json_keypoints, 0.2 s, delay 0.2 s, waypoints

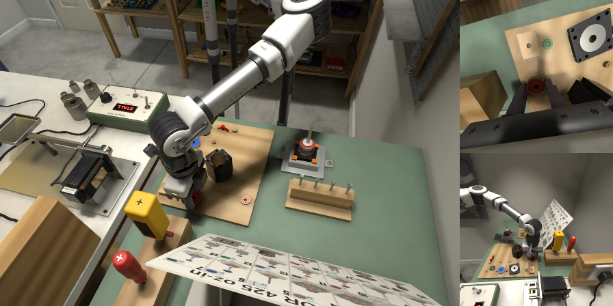R 818 36 30, 0 1 -100, -100 -1 0, 37. Base. Camera 1103 255 612, -58 -23 -78, -29 96 -7
{"arm": {"points": [818.0, 34.9, 150.2, 846.5, 35.9, 30.2, 789.1, 35.3, 30.2]}, "base": [0.0, 0.0, 0.000]}

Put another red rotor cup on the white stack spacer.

{"arm": {"points": [802.6, 51.4, 210.2, 829.3, 52.0, 90.2, 775.6, 51.8, 90.2]}, "base": [0.1, -0.2, 0.000]}
